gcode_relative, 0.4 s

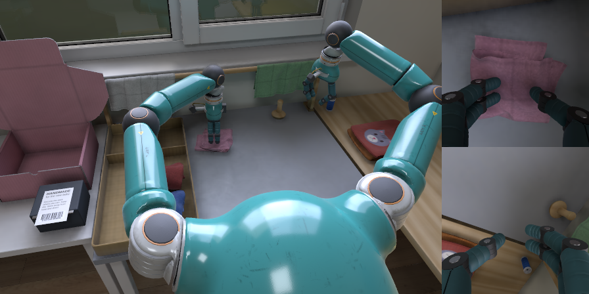R 586 -316 170, 17 -1 -98, 86 49 14, 26, tips 0 -22 146, 12 21 146, -12 21 147. L 628 32 31, 0 0 -100, 98 -19 0, 39, tips 0 28 145, 12 -27 147, -12 -28 146. Base. Camera -224 179 721, 74 -15 -65, -20 -98 0

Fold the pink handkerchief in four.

T1 G91 G1 X0.0 Y0.0 Z0.0 A0.0 B0.0 C0.0 S26.3
T2 G91 G1 X0.4 Y-0.3 Z-14.4 A0.0 B0.0 C-0.2 S39.7
T2 M100 (thumb) 0.0 4.9 0.7
T2 M100 (index) 0.0 -4.9 0.7
T2 M100 (middle) 0.0 -2.8 0.7
